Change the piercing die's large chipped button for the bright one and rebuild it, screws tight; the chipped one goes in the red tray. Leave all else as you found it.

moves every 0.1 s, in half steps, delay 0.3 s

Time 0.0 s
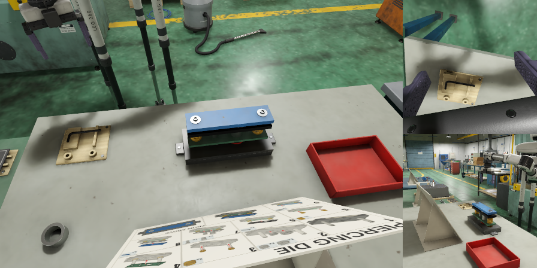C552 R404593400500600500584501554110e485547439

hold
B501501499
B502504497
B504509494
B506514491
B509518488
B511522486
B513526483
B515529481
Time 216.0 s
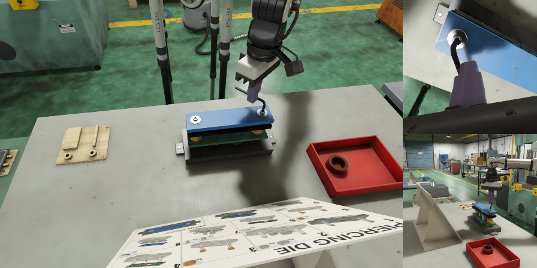C552 R531600358499600497432497427000e569549441

R509496511455506537500
R507494512453506538500
R510492513456506539500
R511494514457504541500
R510496513460504541500
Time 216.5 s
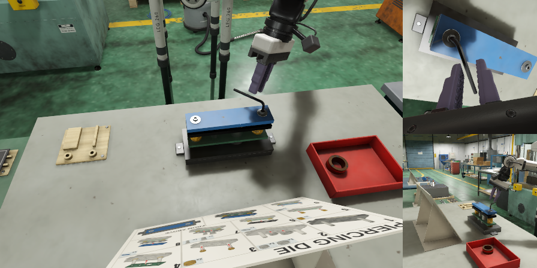C552 R533596361467585460437448442018e582567464

R507500512462504538500
R504510510467502534500
R500524504479502523500
R496532498492502510500
R495524496
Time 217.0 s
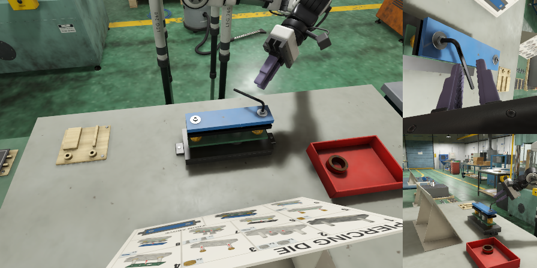C552 R536595364444555438457417466018e582599482

hold
hold
hold
R486504497500492500500
R474510495499486498500
R472514489499488498500
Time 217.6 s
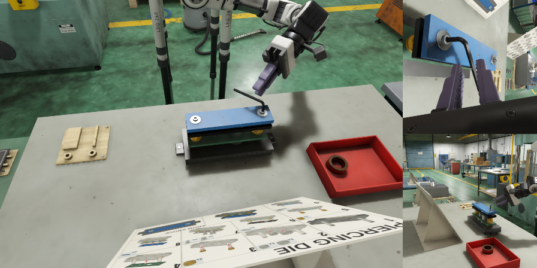C552 R535600363441550437460414469018e581606483

R479514485500494500500
R488510489
hold
hold
R498500501500500500482
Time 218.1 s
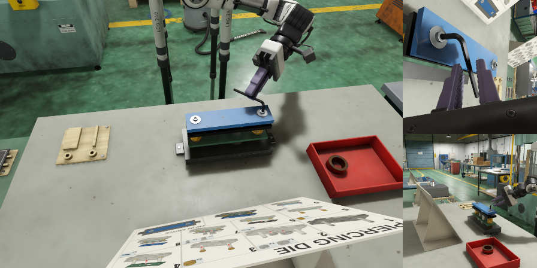C552 R530603361446550432462414466018e581605483

hold
R500500500
hold
hold
hold
hold
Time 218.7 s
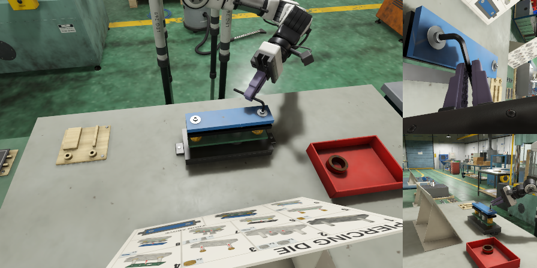C552 R529603361446550432463414466005e581605483

hold
R501490502
R499476503
R498458501
R491450501501504497500
R460456504510520489500
R424472507518538480500
R401488507520550471500
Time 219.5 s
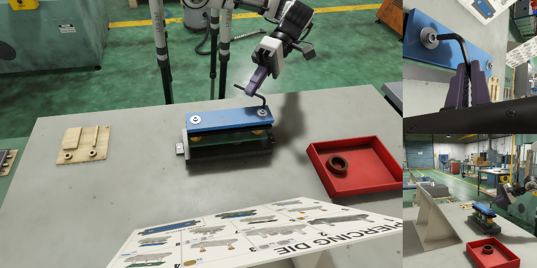C552 R529597361446550432462414466005e582600481

R393500510519556467500
R393506510517558463500
R396508510515556463500
R398508509510556463500
R398506507505556462500
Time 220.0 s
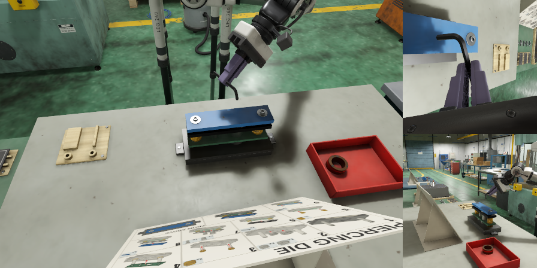C552 R507592363440572465432431475005e581580455

R400510506502556461500e424446385
R402516504499554461500
R402524502495554461500
R406532500490552461500
R407538499487552463500
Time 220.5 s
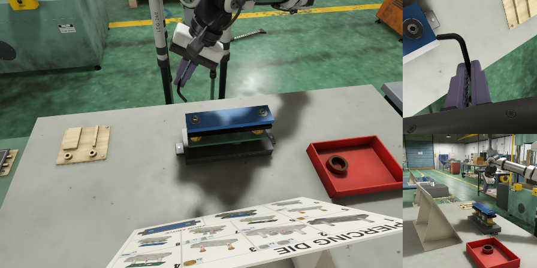C552 R480595365461592498409461514005e563564424

R408540496484550467500
R407542494481550469500
R409542493478550471500
R406540492476550473500
R405538491473550475500
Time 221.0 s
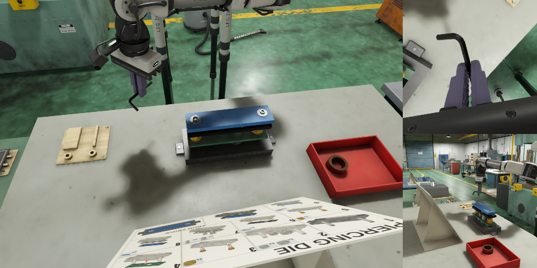C552 R452605364496600497422499563005e536555404

R402540490470550478500
R404540489470550481500
R405544488469548484500
R411550489469544488500
R432554493477532493500
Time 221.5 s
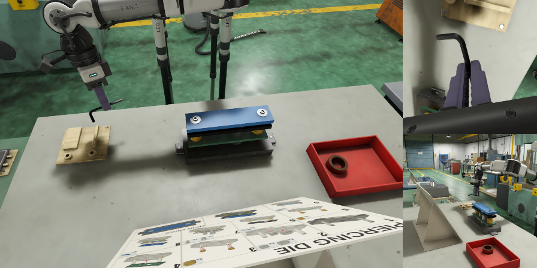C552 R429615362512596473457529585005e508553395

R457558496485520498500
R479556497491512501500
R490550499
R497530499500502500500
hold
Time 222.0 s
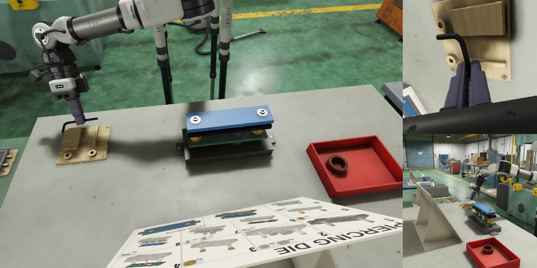C552 R411629360508587451486550586005e494558392

hold
hold
R499502503
R499506503
R499510503
R497512502
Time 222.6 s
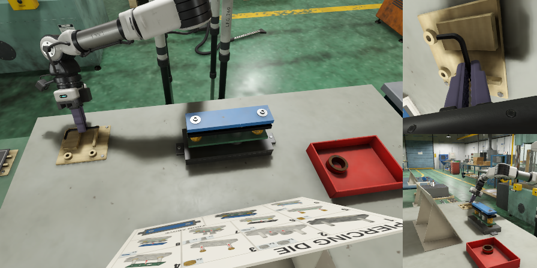C552 R410634360507586450488550586005e493560392

R497512502
R499512503
R501512502
R500512500
R500510500
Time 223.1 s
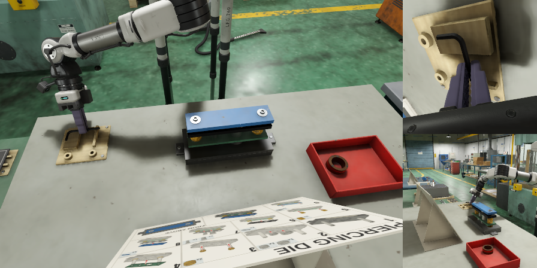C552 R410637360508586450488550586005e492562391

R500500500
hold
hold
hold
hold
hold
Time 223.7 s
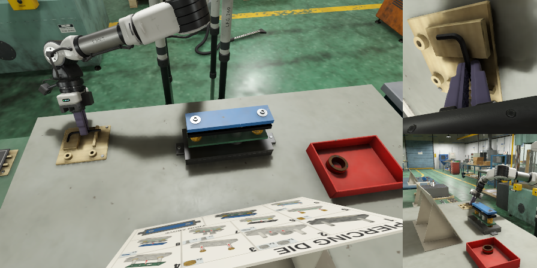C552 R410638360507587450488550586005e492562391

R500500500500500500510
R500500500500500500508
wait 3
R498494508503502501500
R497480514503502501537
R495462510508500502500
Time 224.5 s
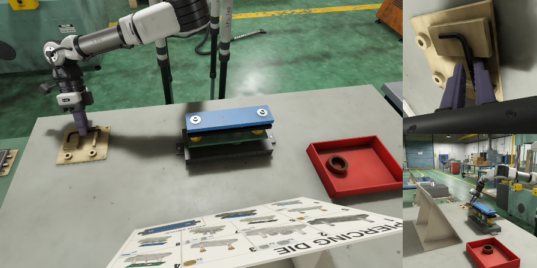C552 R410638360507586450487551585012e492562391

R491454505517500501500
R489450497525500503500
R486450492531498504500
R485448491531498504500
R482446490533500503500
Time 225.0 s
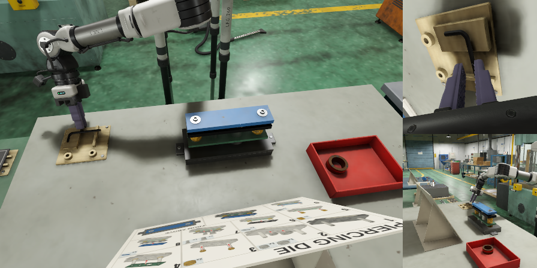C552 R408630362506591458488542590026e494559392

R484446489533500503500
R485446491532500506500
R489454493526500505500
R491466494521500503500
R493480497513500502500
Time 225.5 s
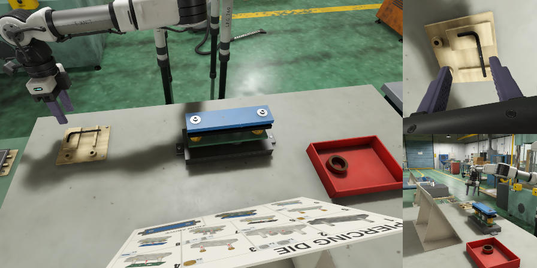C552 R404616360502599486486514598049e490559392

hold
hold
hold
hold
hold
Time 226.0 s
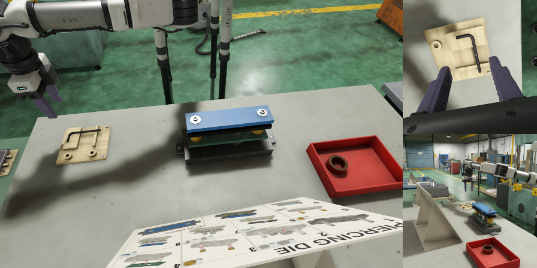C552 R403609359500600500486500599049e486560392

hold
hold
hold
hold
hold
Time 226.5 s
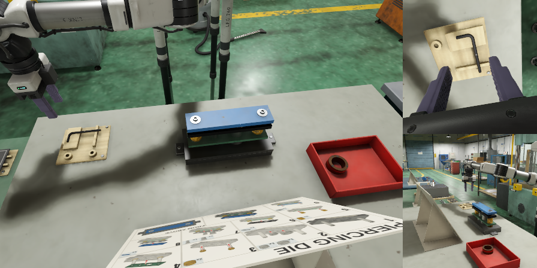C552 R403609359500600500486500599049e486560392

hold
hold
hold
hold
hold
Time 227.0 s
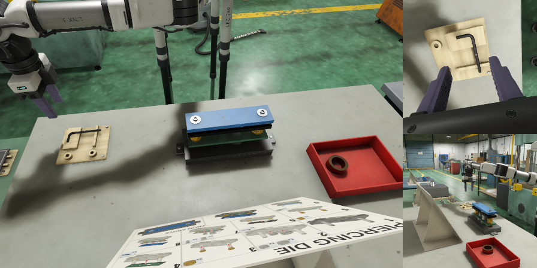C552 R403609359500600499486500599049e486560392

done
